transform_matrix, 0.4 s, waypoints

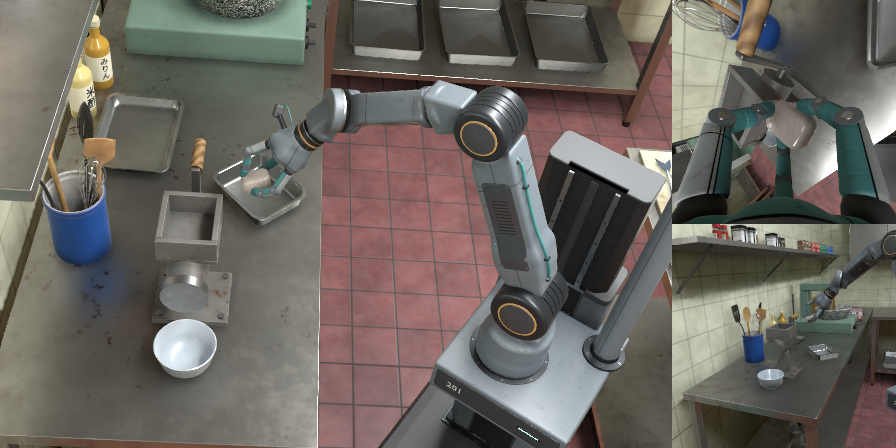R 176 -591 288, 39 -53 -75, -41 63 -66, 34, tips 0 -20 145, 22 12 146, -26 14 146. Camera 1201 209 1569, -59 -34 -73, -58 81 9
matrix: -0.825 -0.409 0.391 0.176 -0.565 0.630 -0.533 -0.591 -0.029 -0.660 -0.751 0.288; gripper: 0.034; thumb: 0.000 -0.020 0.145; index: 0.022 0.012 0.146; middle: -0.026 0.014 0.146

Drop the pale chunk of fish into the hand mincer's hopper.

matrix: -0.825 -0.405 0.395 0.279 -0.564 0.635 -0.528 -0.616 -0.036 -0.658 -0.752 0.318; gripper: 0.019; thumb: 0.000 -0.012 0.142; index: 0.009 0.007 0.142; middle: -0.012 0.007 0.141
